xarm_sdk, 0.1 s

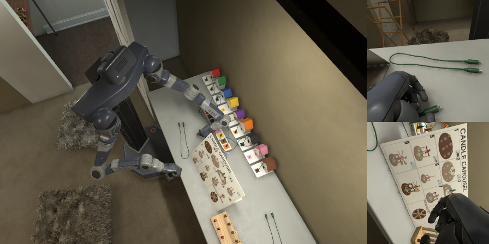R 496 -216 192, 55 -32 -77, 49 87 -1, 12, tips 18 28 106, 17 66 108, 6 44 74, -10 40 66, -21 39 59. L 438 210 17, -45 14 -88, 28 96 1, 11, tips 17 -28 106, 18 -65 108, 6 -43 75, -10 -41 66, -22 -39 60. Base. Camera 743 -444 1607, -26 36 -89, 85 52 -3
right.set_servo_cartesian([495.7, -216.0, 192.4, -179.2, 40.0, 151.0])
right.set_gripper_position(103)
right.move_thumb(17.6, 28.1, 106.4)
right.move_index(17.5, 65.7, 107.9)
right.move_middle(6.4, 43.7, 73.9)
right.move_ring(-9.8, 40.4, 66.0)
right.move_little(-21.0, 39.4, 59.0)
left.set_servo_cartesian([438.3, 209.6, 16.7, 179.7, -28.0, 164.0])
left.set_gripper_position(96)
left.move_thumb(17.5, -28.4, 106.4)
left.move_index(17.7, -65.3, 107.9)
left.move_middle(6.1, -43.2, 74.5)
left.move_ring(-9.7, -40.5, 66.2)
left.move_little(-21.7, -38.9, 59.7)
base.move(0.0, 0.0, 0.0)

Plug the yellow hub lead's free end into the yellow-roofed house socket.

right.set_servo_cartesian([495.9, -216.3, 192.3, -179.2, 39.9, 151.0])
right.set_gripper_position(108)
right.move_thumb(17.5, 27.5, 106.2)
right.move_index(17.4, 65.5, 107.9)
right.move_ring(-9.9, 40.5, 65.7)
right.move_little(-21.5, 39.4, 58.5)
left.set_servo_cartesian([434.8, 210.1, -1.9, 179.7, -28.2, 163.6])
left.set_gripper_position(99)
left.move_thumb(17.5, -28.0, 106.2)
left.move_index(17.5, -65.2, 108.2)
left.move_middle(6.1, -43.2, 74.7)
left.move_ring(-9.8, -40.5, 65.4)
left.move_little(-21.5, -38.9, 59.8)
base.move(0.1, 0.0, 0.0)
